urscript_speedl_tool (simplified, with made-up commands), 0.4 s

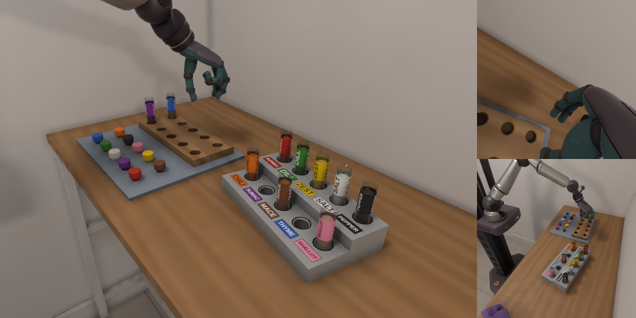R -77 267 815, 0 100 0, 88 0 48, 44, tips 15 17 125, 23 76 126, 6 76 125, -10 40 66, -22 39 60. Base. Camera 435, 1 48 88, 100 -2 0

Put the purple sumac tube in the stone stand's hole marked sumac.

speedl(in_tool([0.229, -0.092, 0.009, 0.00, -0.01, -0.11]), a=5)
rq_move(139)
set_thumb([0.000, 0.000, 0.000])
set_index([0.000, 0.000, 0.000])
set_middle([0.000, 0.000, 0.000])
set_ring([0.000, 0.000, 0.000])
set_little([0.000, 0.000, 0.000])
set_base([0.000, 0.000, 0.000])
